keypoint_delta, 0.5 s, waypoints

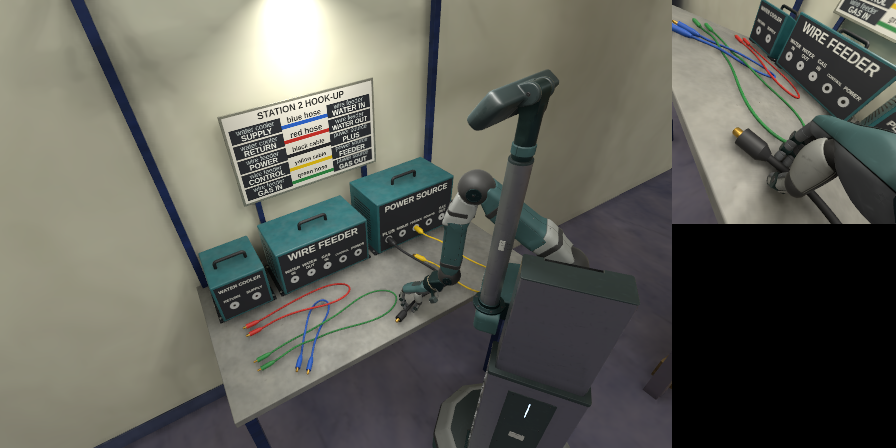R 171 1110 926, -13 98 -12, -79 -4 61, 18, tips 15 30 124, 21 63 126, 4 63 125. Base. Camera 1977, -6 59 80, 100 10 0

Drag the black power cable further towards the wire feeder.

R500499499485500512514502491t500509500i500488500m500489500 B500500500
